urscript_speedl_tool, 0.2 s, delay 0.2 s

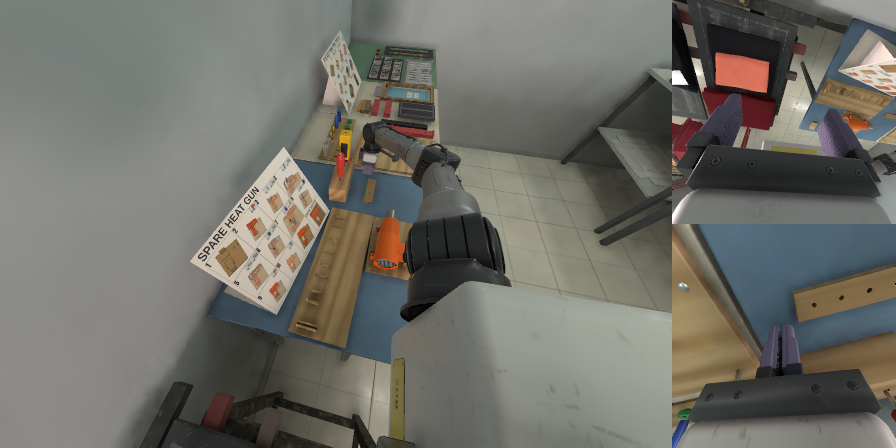R 140 677 740, -4 99 -11, -26 -12 -96, 3. L -310 205 -137, 0 100 0, 17 0 98, 94. Base. Head -80 56. Camera 1563, 0 83 56, 100 0 0

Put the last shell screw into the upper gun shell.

speedl(in_tool([0.000, 0.000, 0.000, 0.00, 0.00, 0.00]), a=5) # right
rq_move(255) # right
speedl(in_tool([0.000, 0.000, 0.000, 0.00, 0.00, 0.00]), a=5) # left
rq_move(0) # left
set_base([0.000, 0.000, 0.00])
set_head([0.00, 0.00])
